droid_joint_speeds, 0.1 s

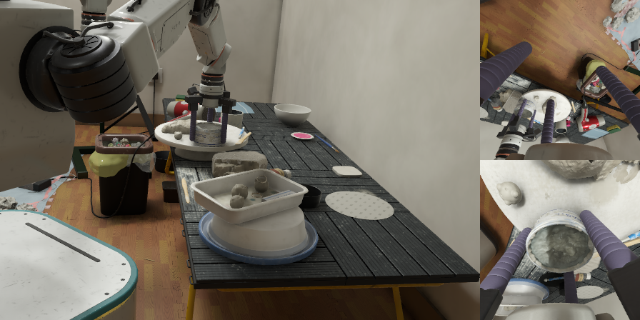R joints 116 -15 19 55 7 -72 103, 725 25 89, 0 -1 -100, 82 57 0, 87. L joints 141 57 47 120 84 96 -158, 494 257 231, 0 0 -100, 0 100 0, 116. Torso joints 212. Camera -447 -851 529, 79 51 -33, 57 -82 9

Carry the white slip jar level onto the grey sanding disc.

[0.05, 0.00, 0.01, 0.01, 0.03, -0.05, 0.02, 0.29, 0.00, 0.00, 0.00, 0.00, 0.00, 0.00, 0.00, 0.00, 0.000]
